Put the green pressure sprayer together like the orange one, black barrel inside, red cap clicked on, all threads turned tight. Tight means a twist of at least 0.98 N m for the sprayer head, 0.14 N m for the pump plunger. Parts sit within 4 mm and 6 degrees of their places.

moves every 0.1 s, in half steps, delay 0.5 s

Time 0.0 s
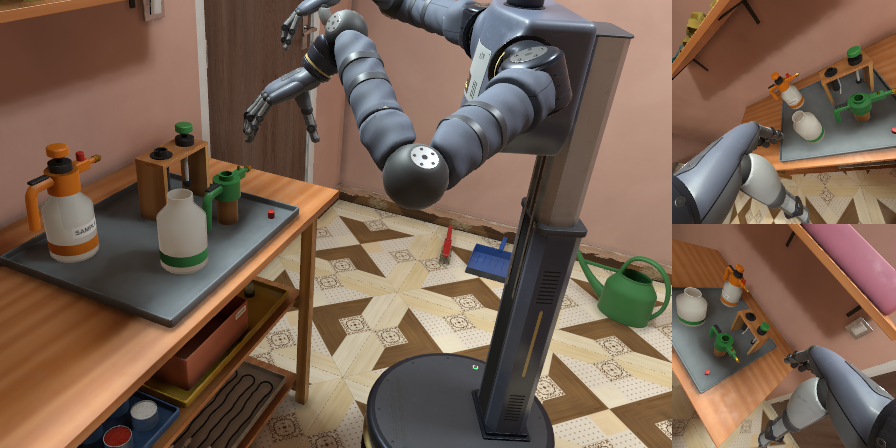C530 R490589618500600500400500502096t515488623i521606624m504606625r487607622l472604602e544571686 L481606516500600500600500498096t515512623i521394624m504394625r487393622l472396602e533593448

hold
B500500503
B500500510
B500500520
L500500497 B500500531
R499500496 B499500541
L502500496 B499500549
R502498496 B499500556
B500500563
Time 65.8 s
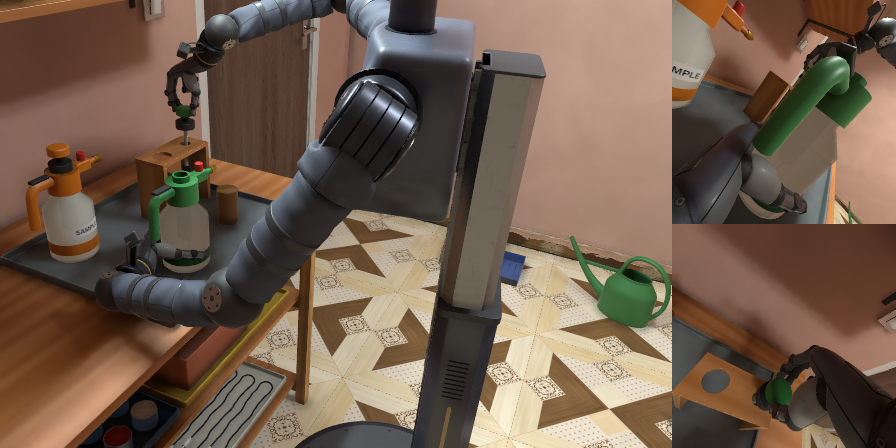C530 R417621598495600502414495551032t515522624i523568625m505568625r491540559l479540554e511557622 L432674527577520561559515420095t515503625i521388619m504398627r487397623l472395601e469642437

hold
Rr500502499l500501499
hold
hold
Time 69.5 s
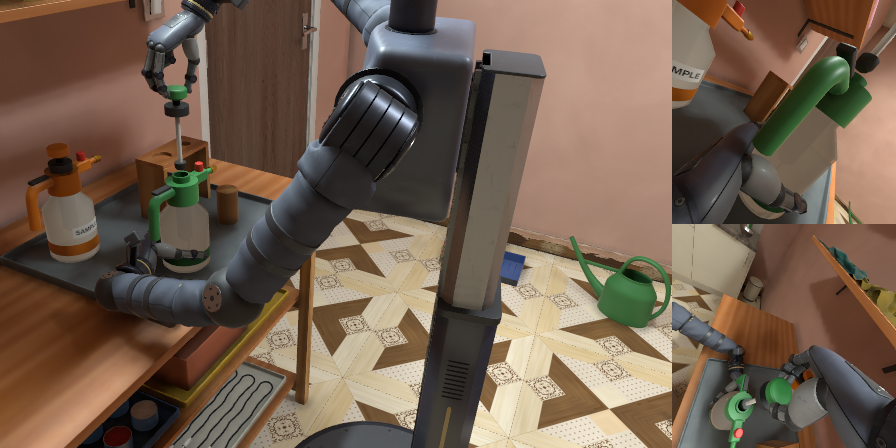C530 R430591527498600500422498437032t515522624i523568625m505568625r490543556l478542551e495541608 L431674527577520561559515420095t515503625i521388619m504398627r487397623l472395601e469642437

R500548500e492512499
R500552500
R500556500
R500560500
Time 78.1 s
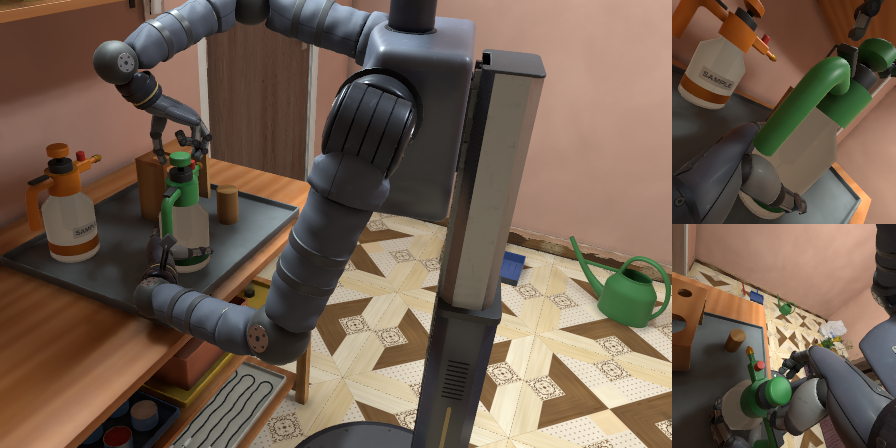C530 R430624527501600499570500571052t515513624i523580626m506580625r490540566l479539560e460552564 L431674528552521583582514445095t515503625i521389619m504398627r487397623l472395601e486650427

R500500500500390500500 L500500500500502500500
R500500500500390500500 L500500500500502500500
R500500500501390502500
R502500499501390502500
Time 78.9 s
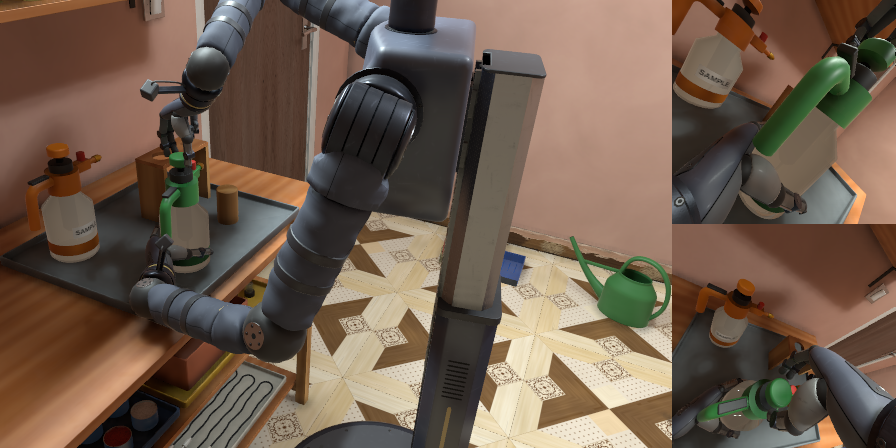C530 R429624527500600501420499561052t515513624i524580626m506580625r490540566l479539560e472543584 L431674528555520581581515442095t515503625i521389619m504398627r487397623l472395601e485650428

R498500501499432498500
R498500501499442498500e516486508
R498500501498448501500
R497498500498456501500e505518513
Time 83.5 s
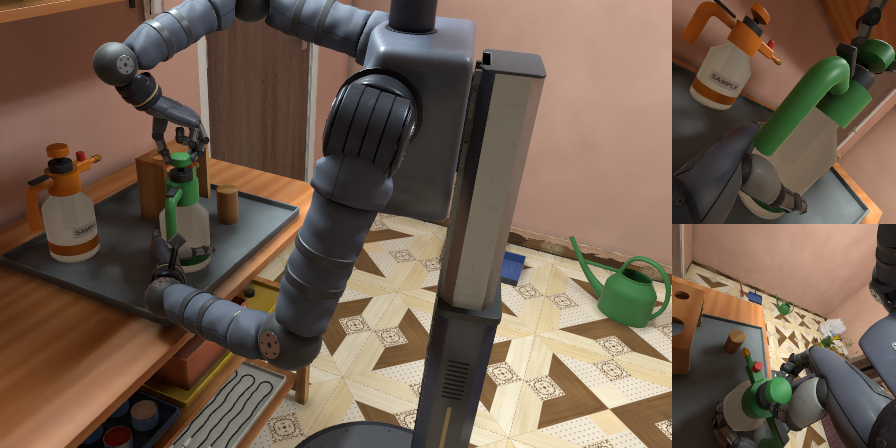C530 R430625527501600500594499534031t514523624i524570625m506569625r490542556l478541551e461556568 L432674528543521588588514454095t515503625i521389619m504398627r487397623l472395601e492652426

R499502498497612502500 L500500500500496500500
R498502501497610502500
R498502501497608502500e564456559 L498500501
R497502500498600501500
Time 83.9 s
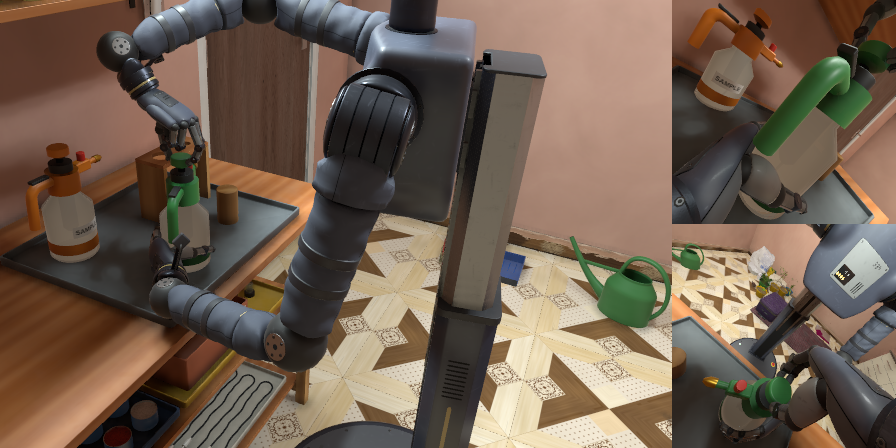C530 R430625527500600500588500453032t514523624i524569625m506569625r490542556l478541551e467557584 L431674528540521589589514457095t515503625i521389619m504398627r487398623l472395601e493652426

R497502500498588501500
R497502500498576501500
R497502500498566501500
R499500498498552501500t510538485r500501499
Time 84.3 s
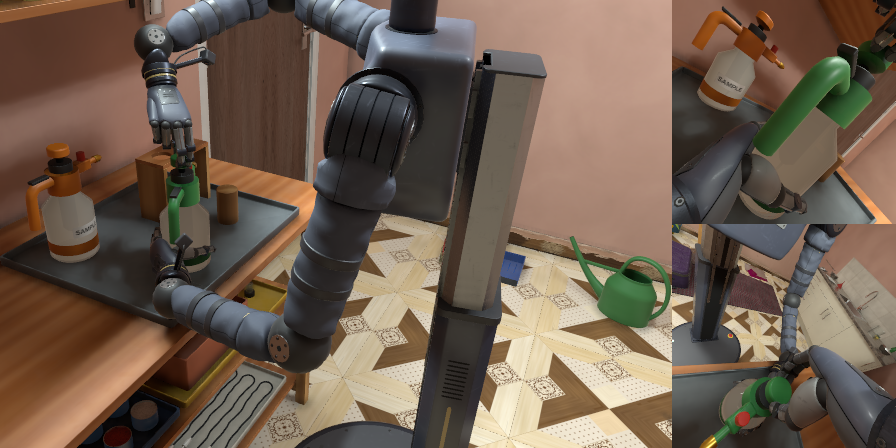C530 R430625527499600500526500403032t515523624i524570625m506569625r490542556l478541551e479551599 L432674528538521590590515458095t515503625i521389619m504398627r487398623l472395601e494652426

R498500501500542500500
R497500502501530502500
R498500501501518502500t514538485e500472474
R498500501500510500500
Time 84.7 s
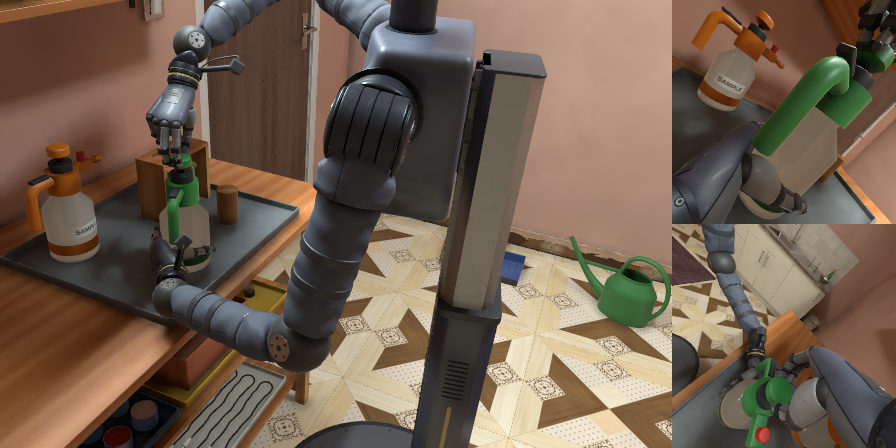C530 R430625527499600500464500407031t511523624i524569625m506570625r490542556l478541551e486536598 L431674528539521590590514458095t515503625i520389619m504398627r487398623l472395601e494652426

Rt517538485
hold
Rt518538484
Rt515532490i497486496m499484494 Lt498474502i502506503m501519500r500505501
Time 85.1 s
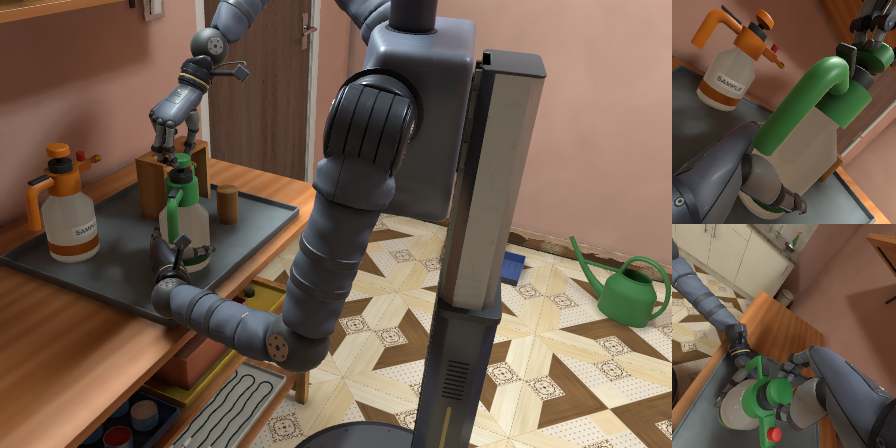C530 R430625527498600500441499419031t508523623i524568625m507570625r490543556l478541551e486526590 L431674528539520590590514458095t515503625i520389619m504398627r487398623l472395601e494652426

Rt506512498i499494499m499494498 L500498500t499490502i501502501m500508501r500502500
R500498500t500499500i500501500m500501500 L500496500t500501500i500500499m500499500r500499500l500499500
R500494500t500498500i500502500m500502500 Lt500501500i500499499m500498499r500498499l500498499
R500490500t500497500i499504500m500503500 Lt501500500i500497498m500497498r500497499l500497498
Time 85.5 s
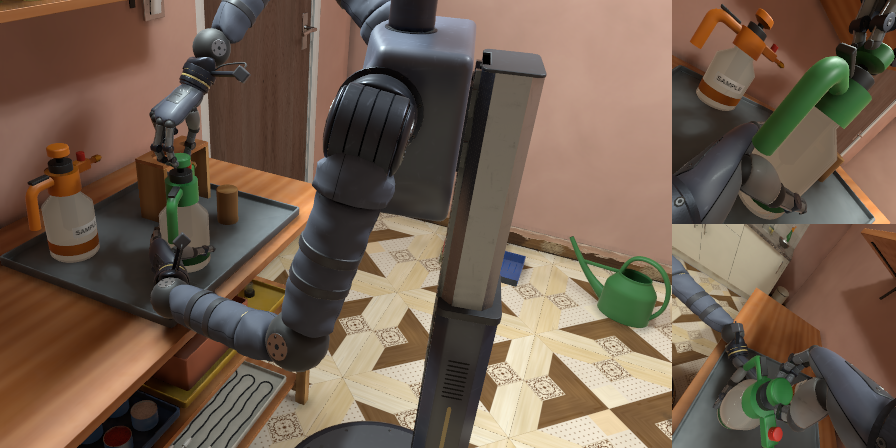C530 R430625527498600500440499420030t508523623i525568625m507570625r490543556l478541551e486526590 L431674528539521590589514457095t515503625i520389619m504398627r487398623l472395601e494652426

R502468499t501497500i500504500m500504500 L502498499t501501500i500496497m500497498r500496498l500496497
R504444499500498500500t504490500i499511500m500511500r500499502l501498502 Lt501511495i501486490m500489492r501487492l500490492
R521436504500488500500t505486500i499516500m500515500r500498506l500498505 L496498488t503526485i501484488m500479485r501479486l498486487
R542444508500476500500t505489500i499512500m500511500r500499504l500499504 L489500473t501528481i501488492m500479485r501483488l498488489
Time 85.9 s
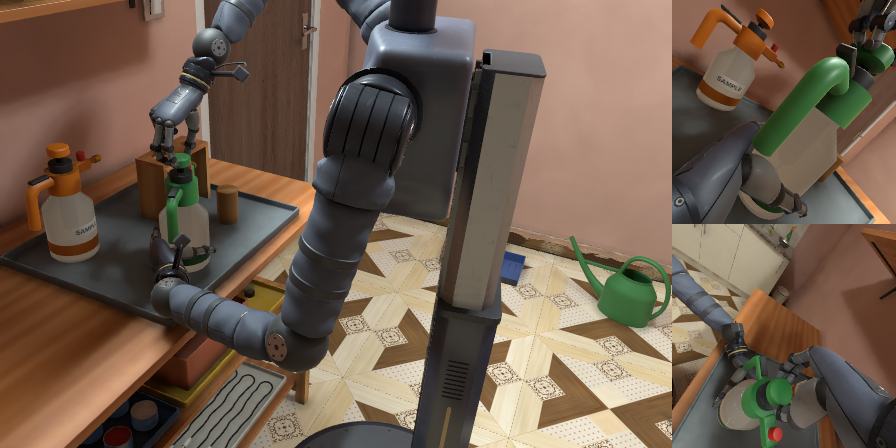C530 R429625527499600500440499420034t507521624i525569625m506571625r490543556l478541551e487526590 L431673528539521590590514458096t514507624i520388618m504396627r487396623l472394601e494652426

R571464513500456500500t504494500r500499507l500499503 L477500444t500518486l498491491e493494465
R595486517500440500500i500502500l500500502 L465500420t496507494i500500501r500493494l499495495e489490453
R602498517500436500500r500499505 L460500407t499501499
R598502515499438498500l500500502 L461500408
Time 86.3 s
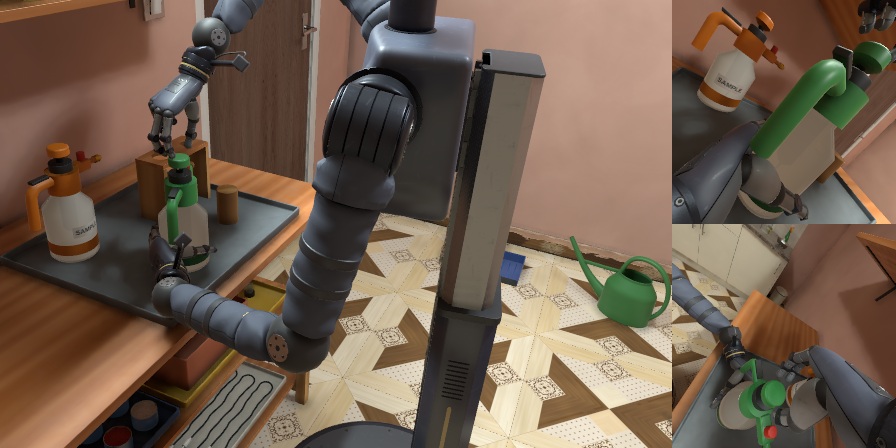C530 R430617527498600500441499420048t510515624i525577625m506579625r490542557l479540552e493523593 L431673528538521590590514458096t515514622i521378612m504388621r487387618l472387596e494652425

R575502512500452497500 L470500429
R549502507500470497500l501500502 L481500456
R522502503500484497500 L492500481
Rl501500502
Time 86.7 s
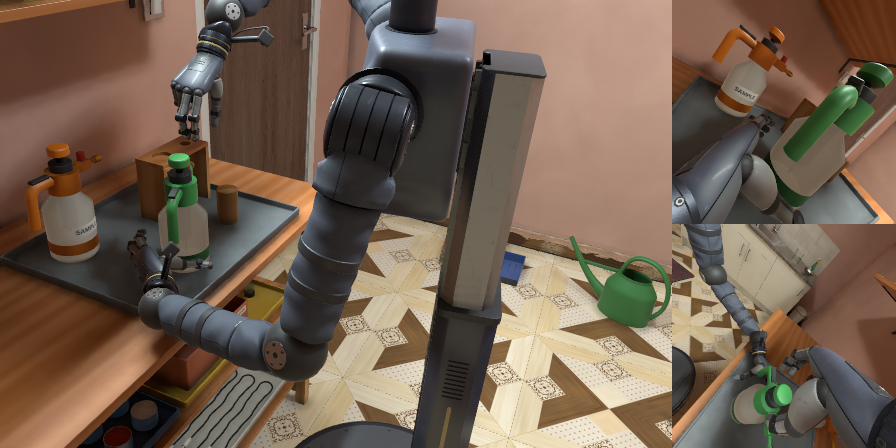C530 R447610530498600500472499404065t514506624i524586625m506587625r490541564l478539556e503534609 L425673514538521590590515459096t514537606i521370607m504370609r488372606l469376584e492650416

R500500500l500500501
hold
L500500500
hold
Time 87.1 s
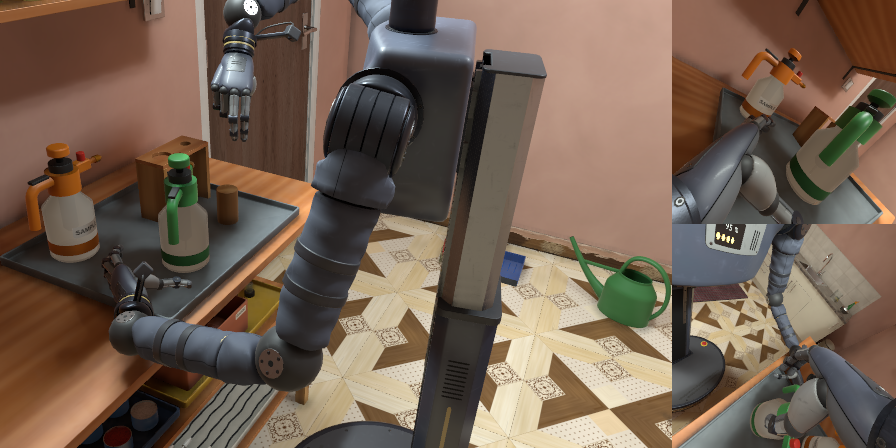C530 R461610533498600499503499400066t515506624i524587625m506587625r490540566l479539558e507539614 L420673500538521590590515459096t515536607i521371607m504370609r488369604l469375583e491649412

hold
hold
hold
hold
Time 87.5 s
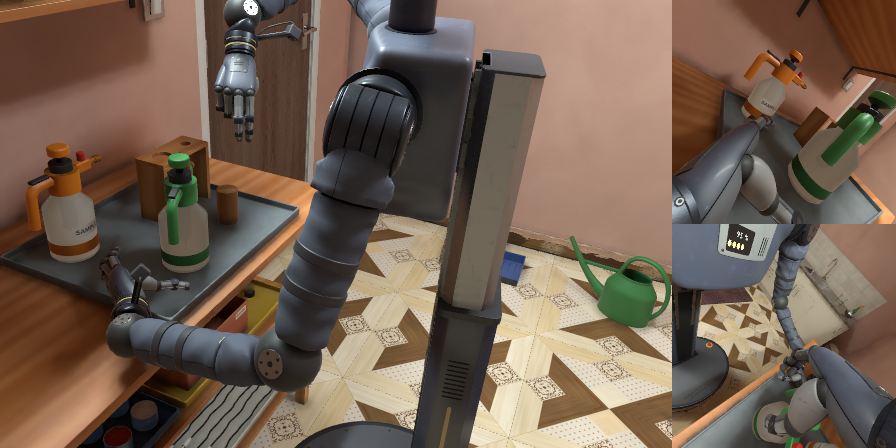C530 R462610533499600499504499400066t515506624i524587625m506587625r490540566l479539559e507539614 L420673500538521590590515459096t515536607i521371607m504370609r488369604l469375583e491649412

hold
hold
hold
hold
